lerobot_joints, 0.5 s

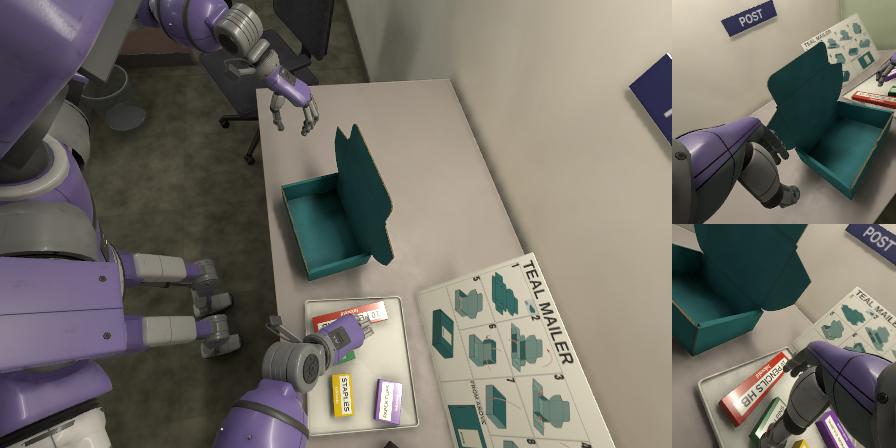R joints 61 81 -68 129 29 -47 58, 410 -275 77, 4 -3 -100, 98 20 3, 89, tips 15 -5 124, 21 99 126, 4 99 125, -13 100 122. L joints 74 70 -51 124 73 -61 29, 450 193 206, -8 -16 -98, -91 42 0, 40, tips 16 -19 124, 21 -74 125, 4 -74 125, -13 -75 122. Torso joints 456. Base. Camera 318 -316 810, 22 36 -91, 94 -34 9
{"right_j1.pos": 61.1, "right_j2.pos": 81.2, "right_j3.pos": -68.4, "right_j4.pos": 129.4, "right_j5.pos": 29.2, "right_j6.pos": -47.0, "right_j7.pos": 57.5, "right_grip.pos": 93, "right_thumb_x.pos": 15.3, "right_thumb_y.pos": -5.3, "right_thumb_z.pos": 124.5, "right_index_x.pos": 21.5, "right_index_y.pos": 98.8, "right_index_z.pos": 125.7, "right_middle_x.pos": 4.0, "right_middle_y.pos": 99.3, "right_middle_z.pos": 125.5, "right_ring_x.pos": -12.5, "right_ring_y.pos": 99.8, "right_ring_z.pos": 121.8, "left_j1.pos": 74.3, "left_j2.pos": 70.2, "left_j3.pos": -50.6, "left_j4.pos": 124.3, "left_j5.pos": 73.4, "left_j6.pos": -61.4, "left_j7.pos": 28.9, "left_grip.pos": 42, "left_thumb_x.pos": 15.6, "left_thumb_y.pos": -19.4, "left_thumb_z.pos": 124.2, "left_index_x.pos": 21.3, "left_index_y.pos": -74.2, "left_index_z.pos": 125.2, "left_middle_x.pos": 4.3, "left_middle_y.pos": -74.5, "left_middle_z.pos": 125.0, "left_ring_x.pos": -12.6, "left_ring_y.pos": -74.9, "left_ring_z.pos": 121.7, "t1.pos": 455.6, "forward.pos": 0.0, "left.pos": 0.0, "turn_left.pos": 0.0}

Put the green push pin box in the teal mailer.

{"right_j1.pos": 58.6, "right_j2.pos": 82.1, "right_j3.pos": -67.7, "right_j4.pos": 128.1, "right_j5.pos": 27.0, "right_j6.pos": -50.4, "right_j7.pos": 69.4, "right_grip.pos": 93, "right_thumb_x.pos": 15.3, "right_thumb_y.pos": -6.0, "right_thumb_z.pos": 124.7, "right_index_x.pos": 21.5, "right_index_y.pos": 99.2, "right_index_z.pos": 125.7, "right_middle_x.pos": 3.9, "right_middle_y.pos": 99.3, "right_middle_z.pos": 125.5, "right_ring_x.pos": -12.4, "right_ring_y.pos": 99.5, "right_ring_z.pos": 121.5, "left_j1.pos": 74.3, "left_j2.pos": 70.2, "left_j3.pos": -50.7, "left_j4.pos": 124.3, "left_j5.pos": 73.4, "left_j6.pos": -61.4, "left_j7.pos": 28.7, "left_grip.pos": 42, "left_thumb_x.pos": 15.5, "left_thumb_y.pos": -19.5, "left_thumb_z.pos": 124.2, "left_index_x.pos": 21.3, "left_index_y.pos": -75.0, "left_index_z.pos": 125.1, "left_middle_x.pos": 4.3, "left_middle_y.pos": -75.2, "left_middle_z.pos": 125.1, "left_ring_x.pos": -12.6, "left_ring_y.pos": -75.4, "left_ring_z.pos": 121.7, "t1.pos": 455.6, "forward.pos": 0.0, "left.pos": -0.1, "turn_left.pos": 0.0}
